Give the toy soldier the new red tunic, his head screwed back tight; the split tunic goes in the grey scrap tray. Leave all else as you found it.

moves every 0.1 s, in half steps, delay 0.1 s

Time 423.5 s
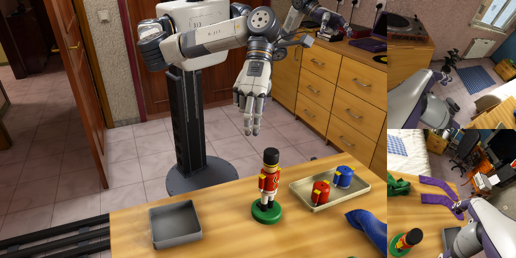C532 R529596401500600500463500407096t515488623i524605624m506606625r490540567l479539560e465567458 L635588551495554416401485496096t515512623i524395624m506394625r490460566l479461559e599627636

R525534498t500512501i500485501m500488500 L474514456501508498500t500488501i500513501m500512500
R539552497t500513501i500486500m500488500 L460520431500510497500t500492501i500507500m500512500
R545558497500500497500t500513500i500490500m500488500 L451526413500512497500t500494500i500504500m500505500
R539552497t500505500m500495500 L445528405500516497500t500496500i500502500m500501500
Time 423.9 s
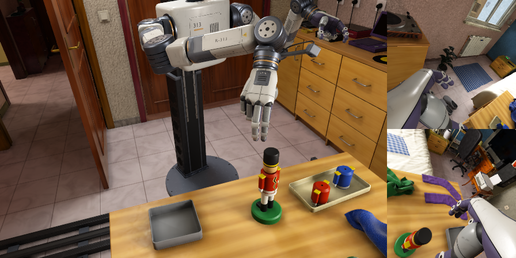C532 R536605401500600500463500407074t515502624i524589625m506592625r490540567l479539560e471571459 L627592538490554417401486503081t515502624i524405625m506406625r490460566l479461559e601626633

R528536498t500505500m500495500 L443528403501516496500t500485501i499508501m500506500r500500498l500500498
R514518499t500504500i500498500m500499500r500500499 L443528403501516496500t500495501i500503500m500503500r500500499l501500500
Rt500512500i499495500m500495500r500500498l500500498 L442528402500516497500t500502500i500499500m500501500r500500501l500500501
Rt500504500i500498500m500498500r500500499l500500499 L443528401500516497500r500500501l500500501
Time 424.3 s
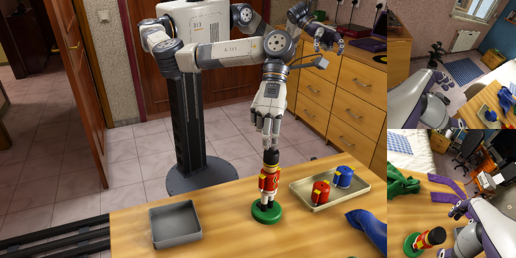C532 R540609401501600500463500407062t515509624i524585626m506588625r490540566l479539559e474574460 L615598519482555419402489514070t515495625i524410626m506409625r490460566l479461559e608624624

Rt500498500i500502500l500499500 L443528401500516497500
Rr500500501 L443528401500516497500
Ri500502500l500500501 L442530402501518496500
L442528402501516496500
